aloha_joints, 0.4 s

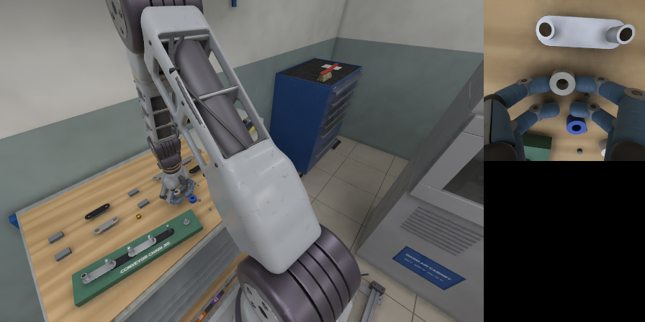R joints 9 42 116 -1 22 77, 743 -80 9, 0 0 -100, 8 -100 0, 24, tips 18 -21 130, 18 19 129, -18 14 127, -18 -14 127. Torso joints 464. Base. Camera 242 127 604, 51 -57 -65, -74 -67 0
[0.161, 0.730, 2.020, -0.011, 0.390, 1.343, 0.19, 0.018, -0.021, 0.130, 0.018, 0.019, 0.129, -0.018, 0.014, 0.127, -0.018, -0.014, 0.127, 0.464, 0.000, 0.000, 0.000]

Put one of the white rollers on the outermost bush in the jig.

[0.154, 0.681, 2.029, -0.010, 0.430, 1.298, 0.07, 0.018, -0.013, 0.128, 0.018, 0.007, 0.125, -0.018, 0.008, 0.126, -0.018, -0.008, 0.126, 0.464, 0.000, 0.000, 0.000]
